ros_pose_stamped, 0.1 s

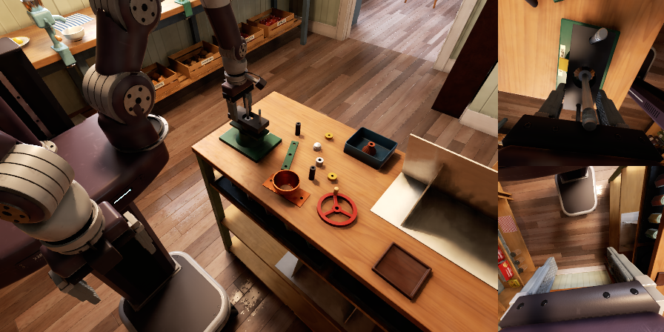R 285 -8 265, 0 0 -100, 0 100 0, 94. L 24 547 118, 0 1 -100, -2 -100 -1, 58. Base. Camera 579 22 693, -48 46 -75, 75 66 -7
right_pose: {position: {x: 0.2854, y: -0.0084, z: 0.2651}, orientation: {x: 0.000, y: -1.000, z: 0.001, w: 0.000}}
right_gripper: {position: 0.0940}
left_pose: {position: {x: 0.0239, y: 0.5470, z: 0.1180}, orientation: {x: -1.000, y: 0.010, z: -0.002, w: 0.004}}
left_gripper: {position: 0.0579}
base: {forward: 0.0000, left: 0.0000, turn_left: 0.000}

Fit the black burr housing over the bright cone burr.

right_pose: {position: {x: 0.2853, y: -0.0088, z: 0.2651}, orientation: {x: 0.000, y: -1.000, z: 0.000, w: 0.000}}
left_pose: {position: {x: 0.0245, y: 0.5473, z: 0.1005}, orientation: {x: -1.000, y: 0.010, z: -0.006, w: 0.006}}
left_gripper: {position: 0.0478}
